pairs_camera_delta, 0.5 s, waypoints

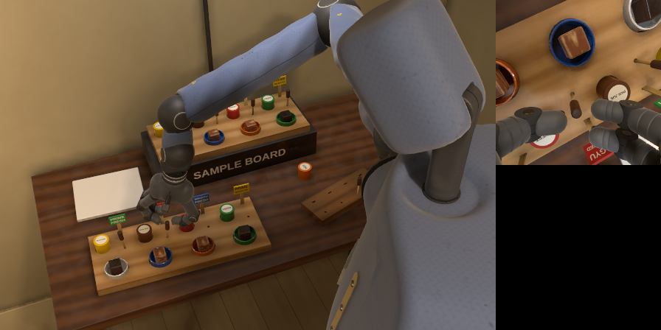R -213 146 1674, -19 67 72, -96 -27 0, 22, tips 0 -23 158, 15 22 160, -15 22 160. Base. Camera 1298, -4 -75 -66

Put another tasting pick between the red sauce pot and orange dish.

position x=+89 y=-42 z=-4 rotation rx=+0.4 ry=-1.7 rz=-1.1 grip=+1 thumb thumb_x=+0 thumb_y=+1 thumb_z=+0 index index_x=+0 index_y=+0 index_z=+0 middle middle_x=+0 middle_y=+0 middle_z=+0 | base forward=+0 left=+0 turn_left=+0.0
